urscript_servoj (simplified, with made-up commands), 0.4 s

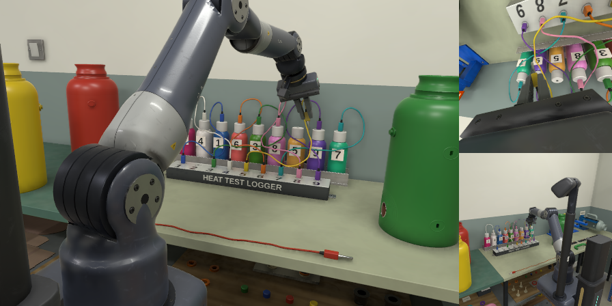R joints 12 48 45 -10 54 -11, 746 -173 236, 50 -24 -83, 3 96 -26, 12. Torso joints 432. Base. Camera -308 -289 375, 92 31 -25, 32 -95 2
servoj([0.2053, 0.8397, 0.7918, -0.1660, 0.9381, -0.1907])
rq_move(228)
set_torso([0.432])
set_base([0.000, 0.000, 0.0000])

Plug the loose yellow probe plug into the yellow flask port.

servoj([0.1737, 1.0046, 0.5651, -0.0213, 0.8264, -0.0170])
rq_move(255)
